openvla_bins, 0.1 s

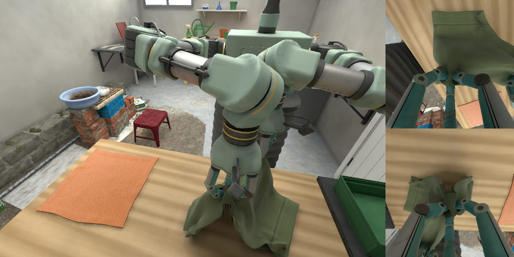R 78 141 386, -2 85 53, -74 -36 56, 8, tips 0 -6 144, 11 9 144, -14 8 144. L 173 70 486, -2 85 53, -12 53 -84, 6, tips 0 12 144, 10 -4 144, -10 -4 144. Base. Camera 1358, 1 -82 -57

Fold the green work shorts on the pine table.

126 124 121 124 136 132 45 128 128 128 128 128 128 128 128 128 130 126 117 124 136 134 50 128 128 128 128 128 128 128 128 128 128 128 128
